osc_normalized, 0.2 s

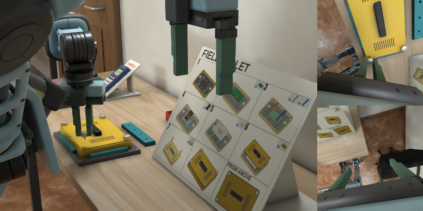R 364 -404 1102, -1 -1 -100, 0 -100 1, 110. L 353 158 840, 0 1 -100, 88 -48 0, 16. Base. Camera 21 -1011 1283, 40 87 -31, 90 -43 -3

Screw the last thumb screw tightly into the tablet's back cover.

[0.000, 0.000, 0.000, 0.000, 0.000, 0.000, -1.00, -0.008, -0.004, -0.016, -0.002, 0.000, 0.044, 0.83, 0.000, 0.000, 0.000]
